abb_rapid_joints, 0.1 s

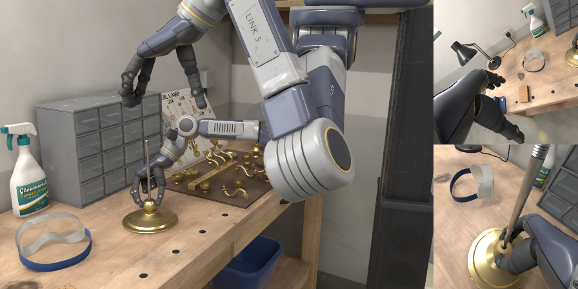R joints -35 24 26 70 15 -60 1, 531 29 59, -17 40 -90, 97 22 -9, 29, tips 16 24 124, 24 67 126, 6 69 125, -10 43 56, -22 42 51. L joints -92 -66 147 123 82 -115 15, 321 374 413, 0 0 -100, -100 0 0, 96, tips 15 12 123, 21 -106 124, 4 -106 125, -13 -107 122, -28 -104 102. Torso joints 760. Base. Camera 47 1016 536, 27 -92 -28, -96 -28 0
T_ROB_R: MoveAbsJ [-34.7,24.0,26.2,70.2,14.7,-60.3,0.8], vmax, fine, tool0;
T_ROB_R: g_MoveTo 29.4;
T_ROB_R: Set_thumb [16.2,23.8,124.2];
T_ROB_R: Set_index [24.5,67.2,125.8];
T_ROB_R: Set_middle [6.3,69.2,124.8];
T_ROB_R: Set_ring [-10.4,43.2,56.1];
T_ROB_R: Set_little [-22.0,41.9,51.1];
T_ROB_L: MoveAbsJ [-91.8,-66.4,146.7,123.5,81.8,-114.6,15.4], vmax, fine, tool0;
T_ROB_L: g_MoveTo 96.0;
T_ROB_L: Set_thumb [15.0,12.0,123.1];
T_ROB_L: Set_index [21.1,-105.7,124.2];
T_ROB_L: Set_middle [4.0,-106.2,125.3];
T_ROB_L: Set_ring [-12.5,-106.9,121.5];
T_ROB_L: Set_little [-28.1,-104.4,102.2];
Set_torso [760.4];
Set_base [0.0,0.0,0.0];

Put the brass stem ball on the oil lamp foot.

T_ROB_R: MoveAbsJ [-34.7,24.0,26.2,70.0,14.7,-60.2,0.8], vmax, fine, tool0;
T_ROB_R: g_MoveTo 32.8;
T_ROB_R: Set_thumb [16.2,21.8,124.2];
T_ROB_R: Set_index [24.5,70.2,125.8];
T_ROB_R: Set_middle [6.3,72.2,124.8];
T_ROB_R: Set_ring [-10.6,43.5,56.0];
T_ROB_R: Set_little [-21.6,41.9,51.2];
T_ROB_L: MoveAbsJ [-91.9,-66.4,146.6,123.4,81.8,-114.5,15.4], vmax, fine, tool0;
Set_base [-0.3,-0.1,0.0];
